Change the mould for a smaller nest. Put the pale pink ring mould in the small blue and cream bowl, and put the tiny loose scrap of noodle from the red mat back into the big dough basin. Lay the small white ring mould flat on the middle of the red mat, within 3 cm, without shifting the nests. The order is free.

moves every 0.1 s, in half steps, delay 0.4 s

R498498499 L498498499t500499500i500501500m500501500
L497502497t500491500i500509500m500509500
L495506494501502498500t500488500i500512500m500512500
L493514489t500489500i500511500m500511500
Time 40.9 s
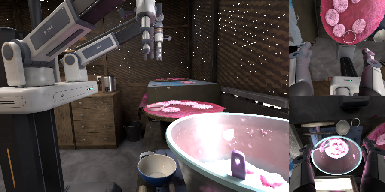C509 R502484367500600500507500600126t500425646i512574647m488574647e480432376 L526472507500600500493500400126t500575645i512426647m488426647e503422505

L491520487501504498500t500491500i500511500m500511500
L491526483502504499500t500493500i500511500m500511500
L487530480503506497500t500494500i500511500m500511500
L487536475501506496500t500494500i500511500m500511500
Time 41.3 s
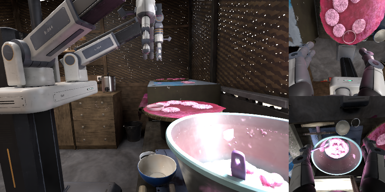C509 R502484367500600500507500600126t500425646i512574647m488574647e480432376 L525474506501600501492501400110t500564646i512437647m488437647e502424504

L485540475502506494500t500494500i500511500m500511500
L487542473504506495500t500493500i500511500m500511500
L486542471503508497500t500492500i500512500m500512500
L486542471503508497500t500491500i500512500m500512500
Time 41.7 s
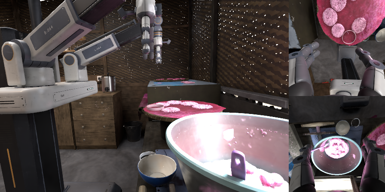C509 R502484367500600500507500600126t500425646i512574647m488574647e480432376 L523481502503600502489502401090t500556646i512449647m488449647e499430500

L485540473501508496500t500491500i500512500m500512500
L485542473501506496500t500491500i500512500m500512500
L485540473504506495500t500491500i500513500m500513500
L485542473504506495500t500489500i500513500m500513500
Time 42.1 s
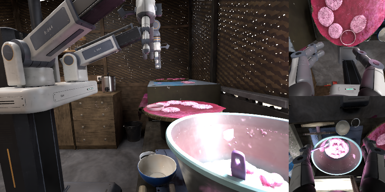C509 R502484367500600500507500600126t500425646i512574647m488574647e480432376 L522489497505600504484505401071t500549646i512461647m488461647e495436496

L485540473503508497500t500488500i500506500m500506500
L485542473503508497500t500487500i500506500m500506500
L487542473503508497500t500487500
L485542473503506497500t500496499i500504499m500504499
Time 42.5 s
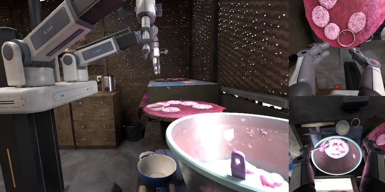C509 R502484367500600500507500600126t500425646i512574647m488574647e480432376 L519499491509599506480508402043t500537646i512477647m488477647e489446489

L487540473503506497500t500487495i500512496m500512496
L485542473502506494500t500497499i500502499m500502499
L485542473502508494500t500488497i500507498m500507498
L485542473503508497500t500501502i500495502m500495502
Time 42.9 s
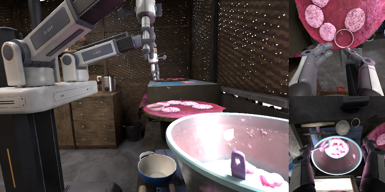C509 R502484367500600500507500600126t500425646i512574647m488574647e480432376 L516508485511599508475510404023t500523646i512482647m488482647e485453484

L487540473503506497500t500498500i500501500m500501500
L487542473503506497500t500504502i500495502m500495502
L485542473503506497500
L485542475503508497500
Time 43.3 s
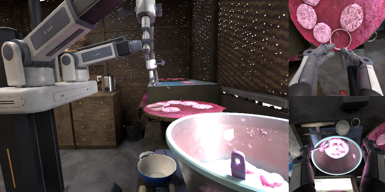C509 R502484367500600500507500600126t500425646i512574647m488574647e480432376 L514516480515599509471513405010t500515643i512488645m488488645e482459480

L487542475503508497500i500498500m500498500
L488540476503506497500
L490538478503504497500
L491532483503504497500
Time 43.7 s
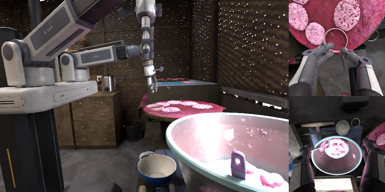C509 R502484367500600500507500600126t500425646i512574647m488574647e480432376 L512526474517598511466516407017t500518645i512484647m488484647e477469473

L491526487501504498500
L492522491
L496516493501502498500
L497508495
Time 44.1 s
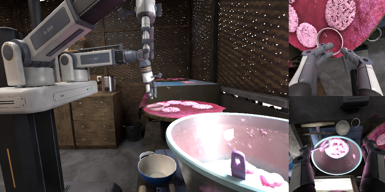C509 R502484367500600500507500600126t500425646i512574647m488574647e480432376 L510534469520597513463519409018t500518645i512483646m488483646e474475469

hold
L498498501
hold
hold
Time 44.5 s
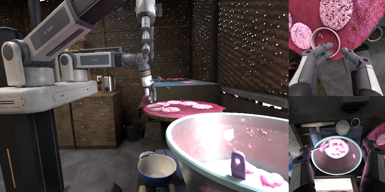C509 R502484367500600500507500600126t500425646i512574647m488574647e480432376 L509538468521597513462520410018t500518645i512483646m488483646e473478468

hold
hold
L498496501
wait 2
L500500500
L500514500
L499528502
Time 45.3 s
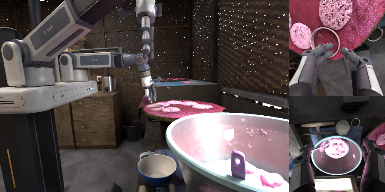C509 R502484367500600500507500600126t500425646i512574647m488574647e480432376 L509538468521597513462520410018t500518645i512483646m488483646e472478468

L498534501
L498532501
L498528499
L499524502
L499514502
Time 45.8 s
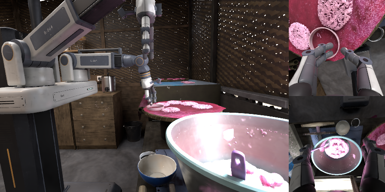C509 R502484367500600500507500600126t500425646i512574647m488574647e480432376 L509541468521597513462520410018t500518645i512483646m488483646e473481468

hold
hold
L498498499
hold
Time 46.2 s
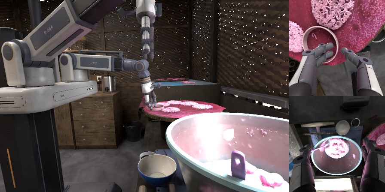C509 R502484367500600500507500600126t500425646i512574647m488574647e480432376 L509548468521597513462520410018t500518645i512483646m488483646e473486468

hold
Lt500495500i500505500m500505500
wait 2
Lt500495500i500505500m500505500
Lt500495500i500505500m500505500
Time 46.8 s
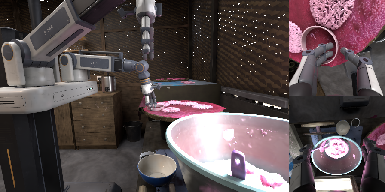C509 R502484367500600500507500600126t500425646i512574647m488574647e480432376 L509548468521597513462520410018t500518645i512483646m488483646e473486468

Li500505500m500505500
Lt500495500i500505500m500505500
Lt500499500i500503500m500501500
Lt500489495i500508496m500509496
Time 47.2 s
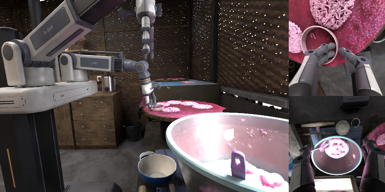C509 R502484367500600500507500600126t500425646i512574647m488574647e480432376 L509548468521597513462520410004t500511645i512490647m488490647e473486468

Lt500478487i500516491m500517491
Lt500471481i500522487m500523487
hold
Lt500473483i500522488
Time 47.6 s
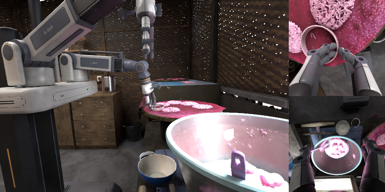C509 R502484367500600500507500600126t500425646i512574647m488574647e480432376 L509548468521597513462520410001t500510646i512492647m488491647e473486468

Lm500522488
L499500502
L499500502499500502500
hold
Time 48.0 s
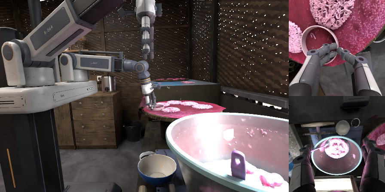C509 R502484367500600500507500600126t500425646i512574647m488574647e480432376 L509548468521597513462520410000t500508644i512493646m488492646e473486468

L498498499
hold
hold
hold
hold
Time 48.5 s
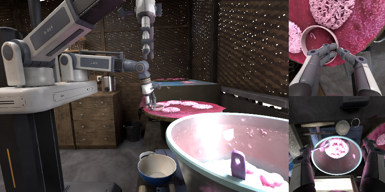C509 R502484367500600500507500600126t500425646i512574647m488574647e480432376 L509549468520597513462520410000t500508644i512493646m488492646e473486468

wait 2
L500478500
L499458498
L491448483498504506500
L480450461498510512500
L470456433498514522500
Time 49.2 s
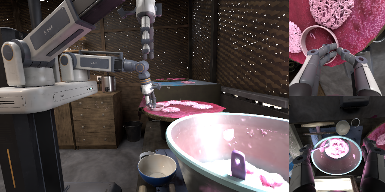C509 R502484367500600500507500600126t500425646i512574647m488574647e480432376 L509547468520597512462520410000t500508644i512493646m488492646e473486468

L462464411496518528500
L460472403495522532500
L458478402494524534500
L460482404494524534500
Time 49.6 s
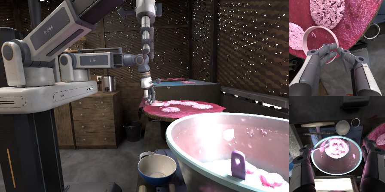C509 R502484367500600500507500600126t500425646i512574647m488574647e480432376 L505538460513599510455515412000t500508644i512493646m488492646e474477463

L463486406495524532500
L469490409493524529500
L473498415491526529500
L479508423489528528500
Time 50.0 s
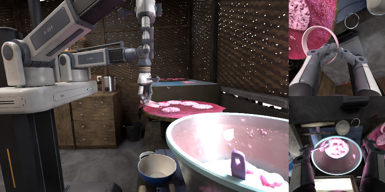C509 R502484367500600500507500600126t500425646i512574647m488574647e480432376 L498534443495600507442503419000t500508644i512493646m488492646e478474452

L485518431488528528500
L493530439484528525500
L501538448482528520500
L507546454478528512500
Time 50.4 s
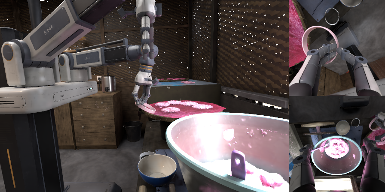C509 R502484367500600500507500600126t500425646i512574647m488574647e480432376 L492533425476597506429486431000t500508644i512493646m488492646e484474436

L513552458475528505500
L513554462473528498500
L511550462473528492500
L508546459473526486500
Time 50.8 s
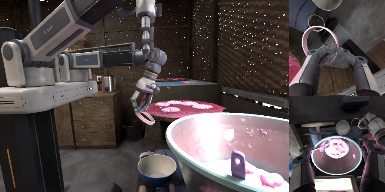C509 R502484367500600500507500600126t500425646i512574647m488574647e480432376 L491540412461592502420468449000t500508644i512493646m488492646e493481426

L507544456472524483500
L504542453472522483500
L502540451472522483500
L500542446472522481500
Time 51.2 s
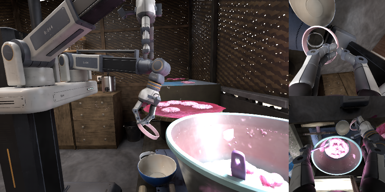C509 R502484367500600500507500600126t500425646i512574647m488574647e480432376 L494552402464593492411463475000t500508644i512493646m488492646e495492421

L499542448474520484500
L497538455479516487500
L499530468486512490500
L499518483492508493500
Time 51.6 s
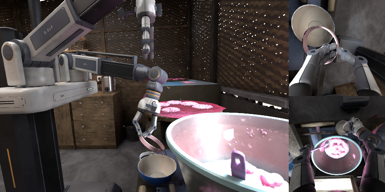C509 R502484367500600500507500600126t500425646i512574647m488574647e480432376 L495561392472594479404471497000t500508644i512493646m488492646e492500419

hold
hold
hold
hold
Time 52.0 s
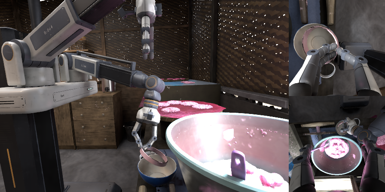C509 R502484367500600500507500600126t500425646i512574647m488574647e480432376 L495568384476593472403478508000t500508644i512493646m488492646e490505417

L501508502497496497500
L505522506494496492500
L505530506492496491500
L505532504494496492500
L503530503495496494500
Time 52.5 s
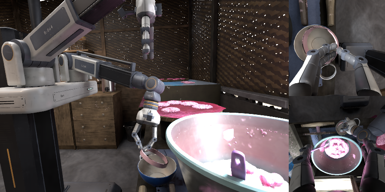C509 R502484367500600500507500600126t500425646i512574647m488574647e480432376 L495568384477593471403478509000t500508644i512493646m488492646e490506417

L499530502
L498526501
L498522499
L499514502
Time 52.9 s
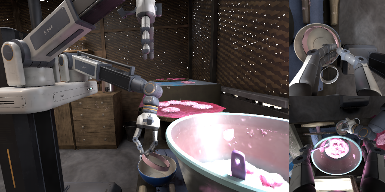C509 R502484367500600500507500600126t500425646i512574647m488574647e480432376 L496575385482593466402484507000t500508644i512493646m488492646e488512420

hold
hold
hold
Lt500486493i500512495m500512495
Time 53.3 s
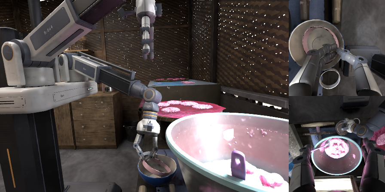C509 R502484367500600500507500600126t500425646i512574647m488574647e480432376 L496580385483592466401484507000t500508644i512493646m488492646e488517420

Lt500499500i500501500m500501500
Lt500501500i500499500m500499500
Lt500503500i500498500m500497500
Lt500503499i500497499m500496499
Lt500507500i500493500m500493500
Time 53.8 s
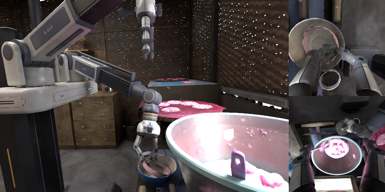C509 R502484367500600500507500600126t500425646i512574647m488574647e480432376 L496581385483592466401484507000t500508645i512492647m488492647e488517420

Lt500507500i500493500
hold
Li500497500
hold
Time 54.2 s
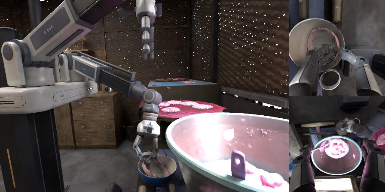C509 R502484367500600500507500600126t500425646i512574647m488574647e480432376 L496581385483592466401484507007t500512645i512489646m488488646e488517420

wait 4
L496486501
L493468502
L490454512502500499500
L485450529507500496500
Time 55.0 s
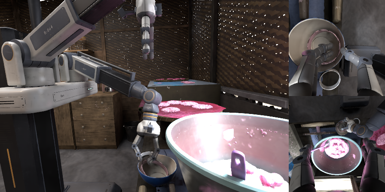C509 R502484367500600500507500600126t500425646i512574647m488574647e480432376 L496581385483592466401484507017t500518645i512483646m488484647e488517420

L482466553513502491500
L478494579520502489500
L478522594525502487500t500500501
L480536594529502488500
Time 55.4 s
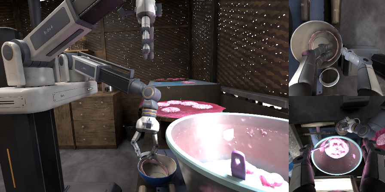C509 R502484367500600500507500600126t500425646i512574647m488574647e480432376 L495576386483593466401485507017t500518645i512483646m488484647e486512421

L484546589529502488500
L489552580527502487500
L491552566522502490500
L493542546517502493500
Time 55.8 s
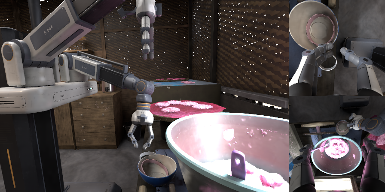C509 R502484367500600500507500600126t500425646i512574647m488574647e480432376 L492574400490597478401491506017t500518645i512483646m488483647e479508428

L496526526
L497510511505500497500
hold
hold
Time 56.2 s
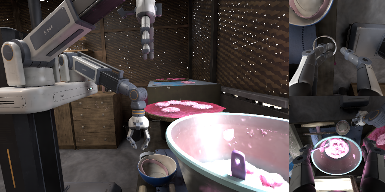C509 R502484367500600500507500600126t500425646i512574647m488574647e480432376 L489585418498600497400498506017t500518646i512483646m488483647e471516434

hold
L501514502
L503530503
L503538505
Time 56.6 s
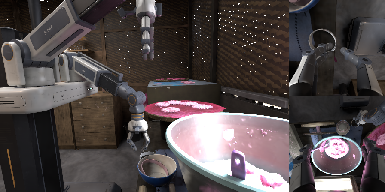C509 R502484367500600500507500600126t500425646i512574647m488574647e480432376 L489588420500600500400500506017t500518646i512483646m488483647e470518434

L501532502
L499528502
L499526502
L499516502
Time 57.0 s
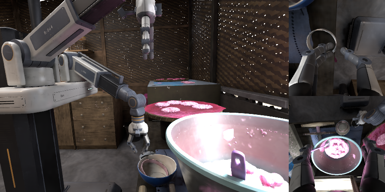C509 R502484367500600500507500600126t500425646i512574647m488574647e480432376 L490593421500600500400500506017t500518646i512483646m488483647e471522434

hold
hold
hold
Lt500494500i500505500m500506500
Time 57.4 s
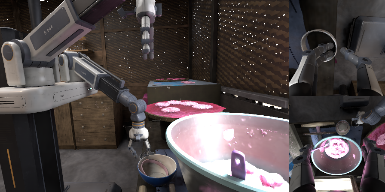C509 R502484367500600500507500600126t500425646i512574647m488574647e480432376 L490599421500600500400500506017t500518646i512483646m488483647e472527434

hold
Lt500494500
Lt500494500i500505500m500506500
Lt500494500i500505500m500506500
Lt500494499i500505500m500506499
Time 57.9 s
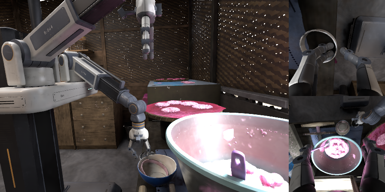C509 R502484367500600500507500600126t500425646i512574647m488574647e480432376 L490599421500600500400500506011t500514646i512486647m488487647e472527434

Lt500498499i500501500m500502499
Lt500487493i500508496m500510495
Lt500477487i500517492m500518491
Lt500470481i500523488m500524487
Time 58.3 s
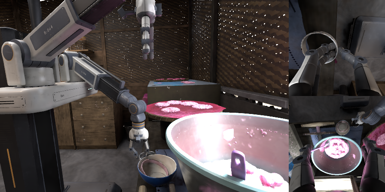C509 R502484367500600500507500600126t500425646i512574647m488574647e480432376 L490598421500600500400500506002t500509647i512490647m488491648e472527434

Li500522488
Lt500472482m500524487
hold
hold
hold
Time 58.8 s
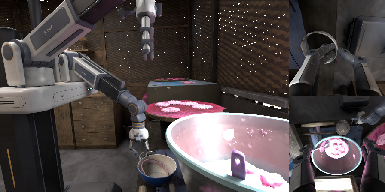C509 R502484367500600500507500600126t500425646i512574647m488574647e480432376 L490599421500600500400500506000t500507645i512492646m488492647e472527434

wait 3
L500478500
L499458502
L495440511502502501500
L487432523504504501500
L476424539508506502500
